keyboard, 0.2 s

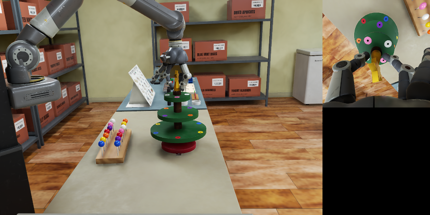R 59 275 1272, 0 100 0, -75 0 66, 35, tips 0 -31 176, 30 125 157, 0 28 178, -30 125 157. Base. Camera 580, -1 28 96, 100 4 0

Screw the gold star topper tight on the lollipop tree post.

> d1 q4
